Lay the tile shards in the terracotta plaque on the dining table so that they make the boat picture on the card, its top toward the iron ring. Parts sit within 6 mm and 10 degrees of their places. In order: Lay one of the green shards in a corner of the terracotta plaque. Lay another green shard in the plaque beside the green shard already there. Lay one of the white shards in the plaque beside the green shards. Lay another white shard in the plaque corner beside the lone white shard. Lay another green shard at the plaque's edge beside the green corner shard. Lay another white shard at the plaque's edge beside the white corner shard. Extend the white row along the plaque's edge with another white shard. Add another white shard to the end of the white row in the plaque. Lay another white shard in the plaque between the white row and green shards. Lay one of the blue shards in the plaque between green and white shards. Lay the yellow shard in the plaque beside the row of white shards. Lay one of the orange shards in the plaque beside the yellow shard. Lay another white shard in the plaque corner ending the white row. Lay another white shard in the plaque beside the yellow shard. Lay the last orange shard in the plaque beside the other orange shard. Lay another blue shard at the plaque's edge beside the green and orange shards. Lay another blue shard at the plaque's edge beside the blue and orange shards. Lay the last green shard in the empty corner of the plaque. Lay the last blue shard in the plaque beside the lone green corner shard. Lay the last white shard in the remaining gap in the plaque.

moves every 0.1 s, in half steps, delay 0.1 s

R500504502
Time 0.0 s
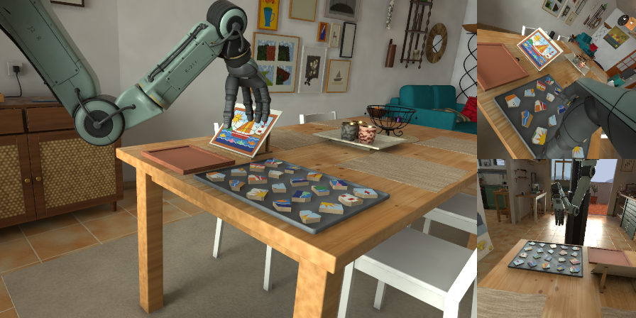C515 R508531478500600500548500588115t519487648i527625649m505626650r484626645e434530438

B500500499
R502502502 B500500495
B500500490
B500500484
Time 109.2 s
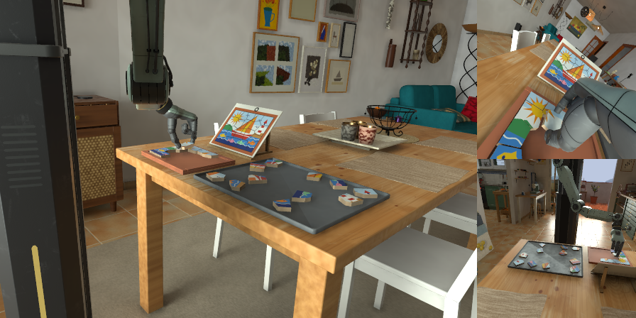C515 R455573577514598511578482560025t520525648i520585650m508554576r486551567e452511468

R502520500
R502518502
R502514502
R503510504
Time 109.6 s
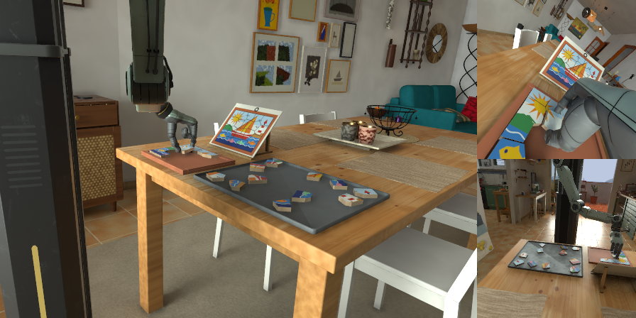C515 R455577577514598511578482561025t520525648i520585650m508554576r486551567e452511468

R501504506
hold
R502504502
hold
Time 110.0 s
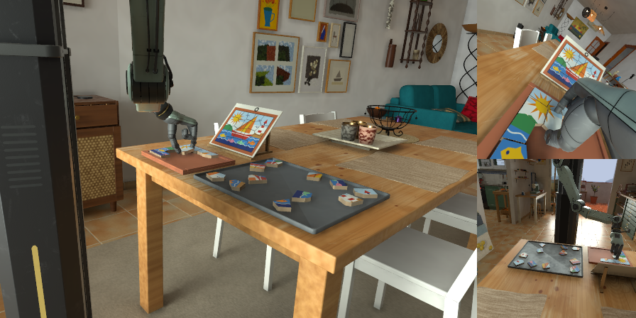C515 R455577577514598511578482561025t520525648i520584650m508554576r486551567e452511469

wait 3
Rt501505499i501495499
Rt500501500i500499500
Rt500499500i500501500
hold
Rt500499500i500501500
Rt500499500i500501500
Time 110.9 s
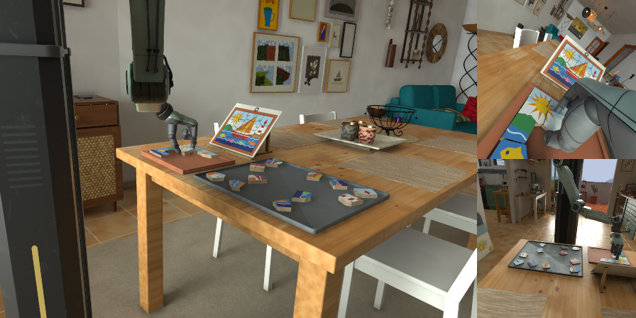C515 R455577577514598511578482561027t520524648i520586650m508554576r486551567e452511469

Ri500502500
Ri500502500m500499502r500499502
R502498502t500497500i500504500m500499506r500498506
R502490502t500494500i500507500m500500507r500499506
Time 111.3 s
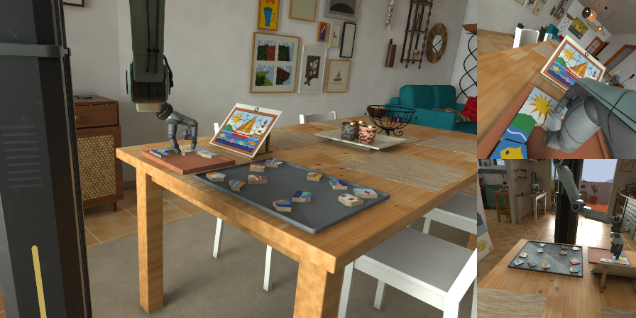C515 R455577577514598511578482561029t520523648i520588650m508554576r487551568e452511469

R514484498498498502500t500493500i500508500m500500507r500499507
R531476491498496502500m499500507r500499506
R552474485498492502500m499499506r500499505
R569478478498486502500r500499503
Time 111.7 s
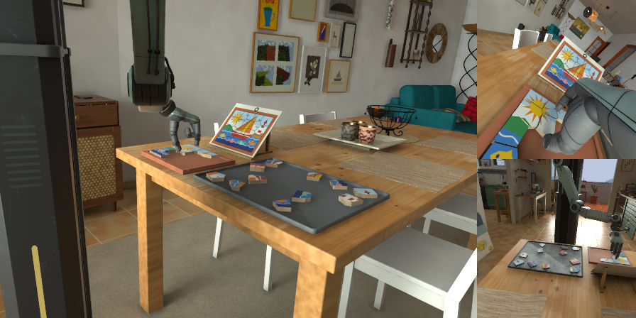C515 R460572576513599510576484563039t520516648i520596650m508553586r487549577e456514464

R586484468497482505500m500499502r500500502
R596490458495482505500
R604494453497482505500
R603498451496480503500
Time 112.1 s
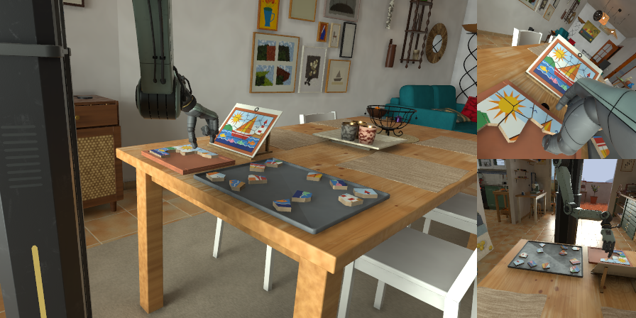C515 R476569569509599509569488571040t520515648i520597650m508552589r487548580e463519454

R604500453494480503500
R603502459494480503500
R606506464494480503500
R607508472494480503500
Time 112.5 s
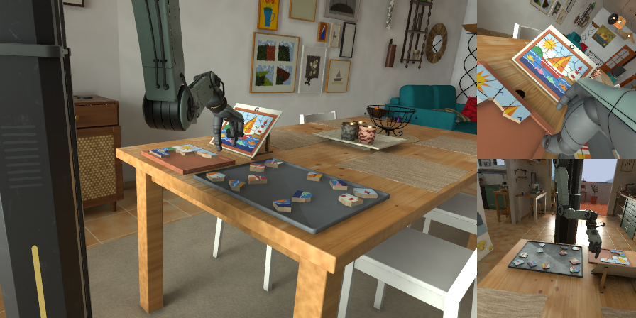C515 R501568557504600506556493583040t520515648i520597650m508552589r487549580e472522443

R611512484494480503500
R613518498494480501500
R607520511494482501500
R593520521494486501500
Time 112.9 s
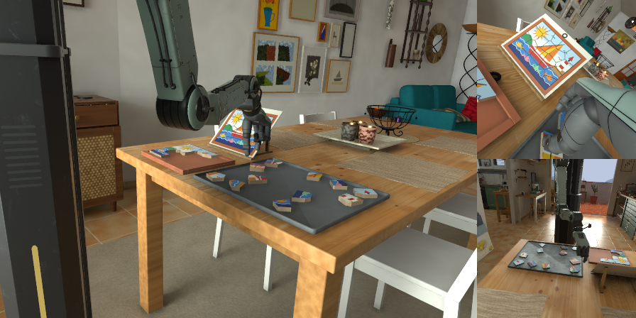C515 R526570554501600502542498591040t520515648i520597650m508552589r487549580e482519449

R571518525496490501500
R548514519498494500500
R526510512500496498500
hold
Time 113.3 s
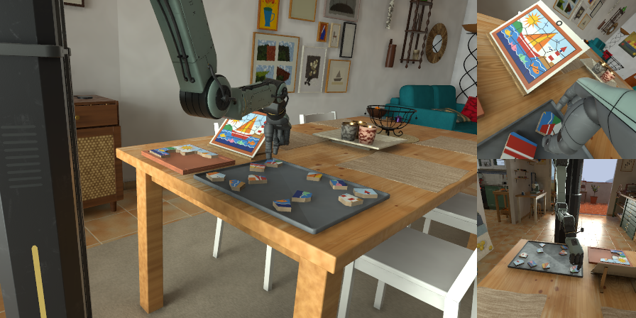C515 R539573558499600500536501593040t520515648i520597650m508552589r487549580e490515457

R502504502
hold
hold
R503516504
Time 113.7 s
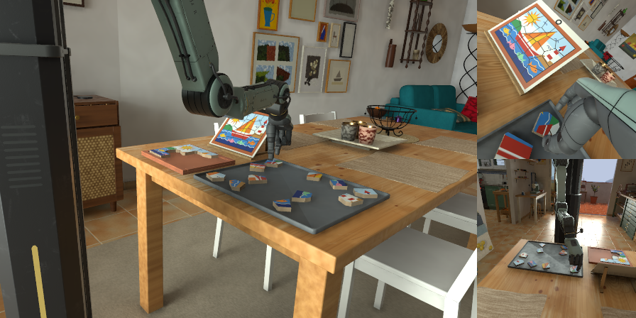C515 R540573558500600500535500594040t520515648i520597650m508552589r487549580e490515456

R503528504
R503530504
R502526502
R502520502t500505500i500496500m500500499r500500499
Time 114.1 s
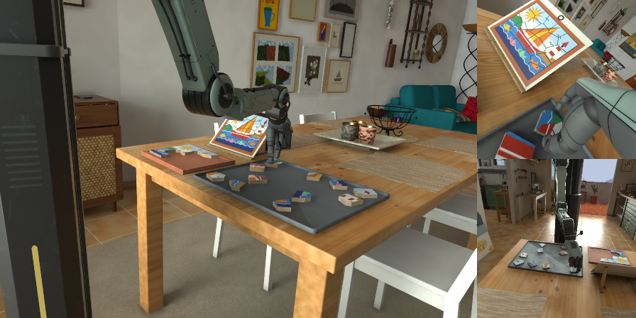C515 R540577559500600500535500594040t520515648i520597650m508552589r487549580e490515457

R500514502t500501500i500499500m500500501r500499500
Rr500499500
R502506502m500500501r500500501
Rt500501500i500498500
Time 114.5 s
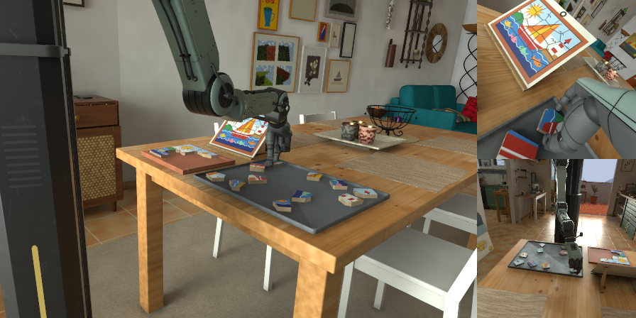C515 R540580559500600500535500594037t520517648i520595650m508552590r487548580e490515457

Rt500505500i500494500
Rt500509500i500491500
Rt500509500i500495500
Rt500499500i500500501
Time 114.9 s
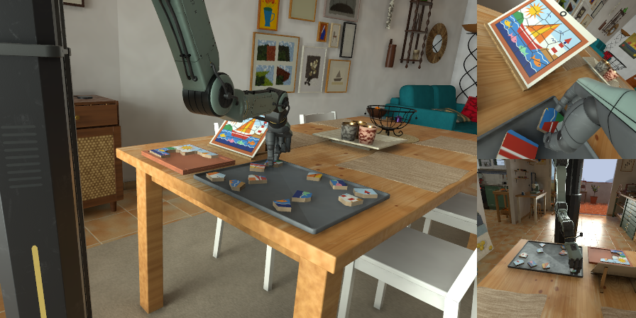C515 R540580559500600500535500594031t520521648i519590650m508552590r487548580e490515457

Rt500502500i501496500m500500499r500500498
Rt500505499i501490498m500500496r500500496
Rt500509499i501488498
Rt501510499i501491499m500500496r500500496
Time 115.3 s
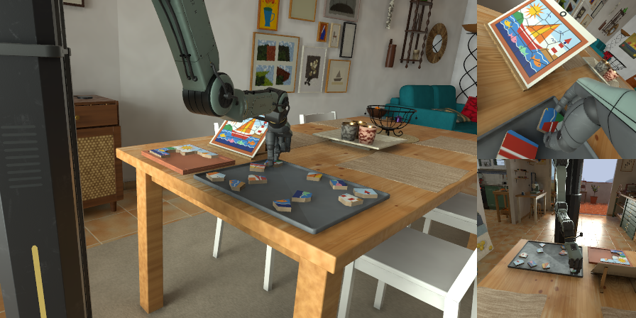C515 R540580559500600500535500594030t519521649i520588650m508552587r487548577e490515457

Rt501512499i501490499m500500496r500500497
Rm500500496r500500497
Ri501489498m500500496r500500497
Rm500500496r500501497
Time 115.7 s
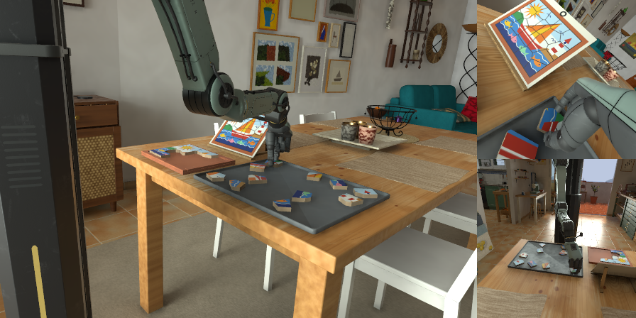C515 R540580559500600500535500594029t519522649i520589650m508552582r487548573e490515457

R502504502
R502494502m500500496r500501497
R496484501500498500500
R479474497502492500500m500501498r500501497
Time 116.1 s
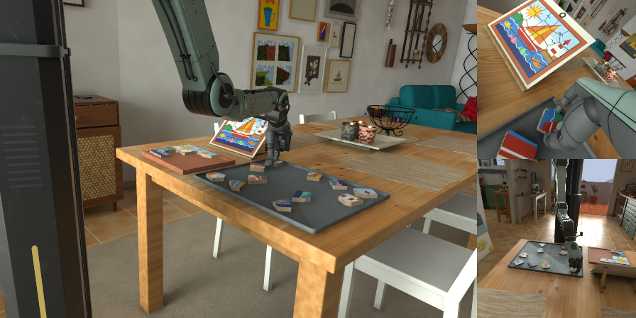C515 R539578559500600500535500594029t519522649i520588650m508552577r487550570e490515457

R456468491502486500500
R429470487502478500500m500502499r500502498
R411476486504470499500
R393486489504466501500
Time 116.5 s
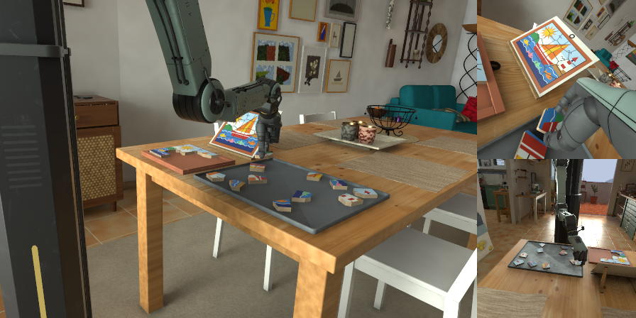C515 R524570556501600503519497598030t519522649i520588650m508554576r487552567e483519450

R383492493504462501500
R380498497504460501500
R381500503505460503500
R382502509505460503500
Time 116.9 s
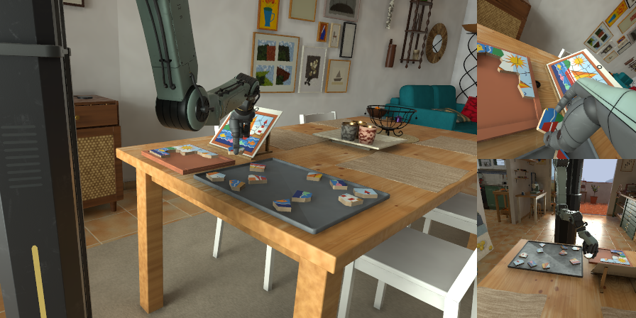C515 R501569555501600506494494600031t519522649i520588650m508554576r487552567e478521444

R383504515507460503500
R384508523507460505500
R385510529505460505500
R386510537505460505500
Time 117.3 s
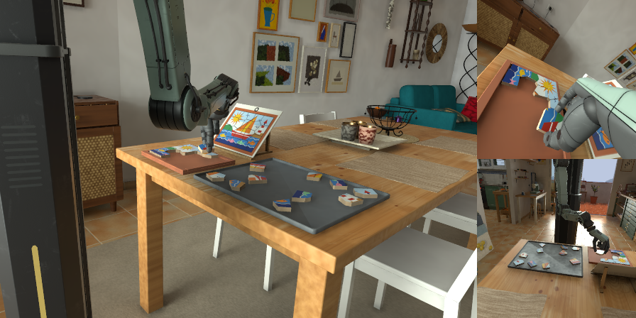C515 R471569560496599510461489591031t520521649i520588650m508554576r487552567e473521446

R391512542505462505500
R407514540505466503500
R425514535503472504500
R448510527503480504500
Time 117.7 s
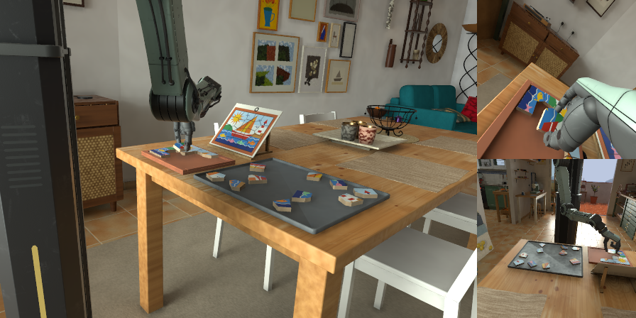C515 R450572569492599512439486578031t520521649i520588650m508554576r487552567e471518457

R471506519503488504500
R487504510
hold
hold
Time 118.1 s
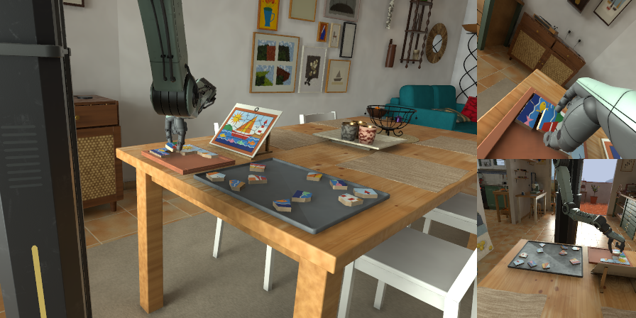C515 R446572571490599512435485574031t520521649i520588650m508554576r487552567e470516460

hold
R504510499
R504518499500502500500
R502520500
R502520500
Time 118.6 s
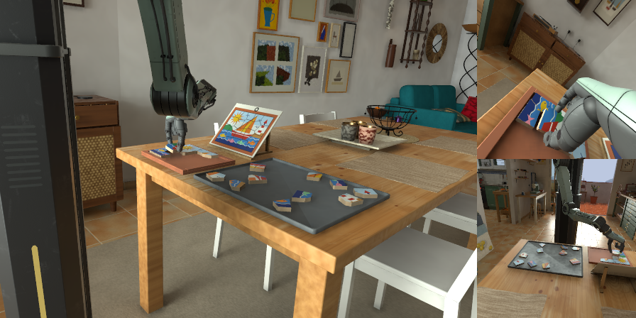C515 R446574571490599512436484575031t520521649i520588650m508554576r487552567e470516460

R502518500
R502514502
R501510504
R501506504
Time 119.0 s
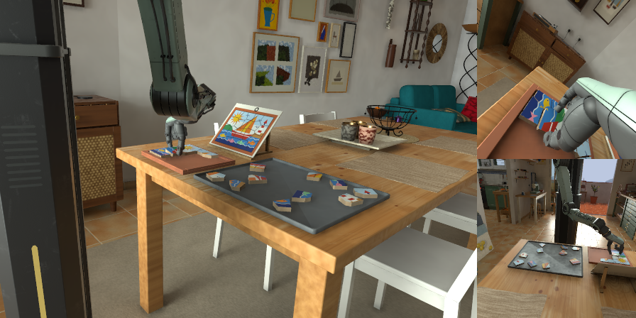C515 R446577571490599512436484575031t520521649i520588650m508554576r487552567e470516460

R501504504
hold
hold
hold
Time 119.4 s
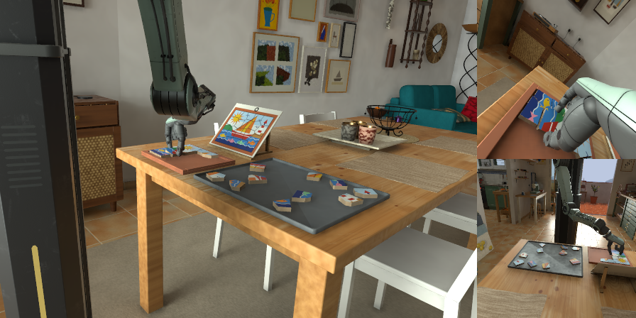C515 R446577571490599512436484575031t520521649i520588650m508554576r487552567e470516461

hold
Rt501509499i501493499
Rt500503500i500498500
Rt500499500i500501500
hold
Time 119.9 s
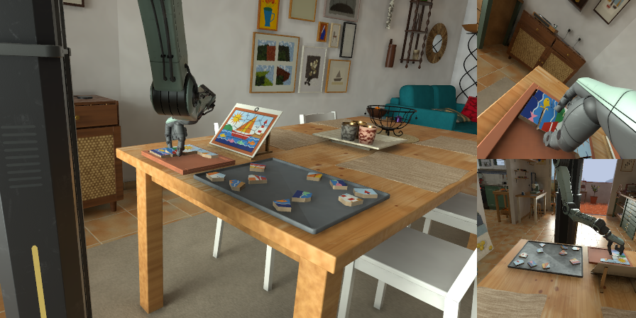C515 R446577571490599512436484575032t520521649i519589650m508554576r487552567e470516461

Rt500499500
Rt500499500i500501500
Rt500497500i500503500
Ri500504500m500500501r500500501
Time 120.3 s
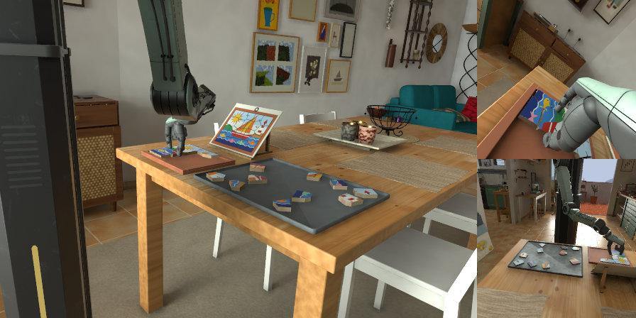C515 R446577571490599512436484575034t519519649i519590650m508554576r487552567e470516461

Rt500499500i500503500m500499506r500498505
Ri500501500m500500507r500499506
R502502502t500500499i500501500m500500507r500499506
R504496501m500500507r500499507
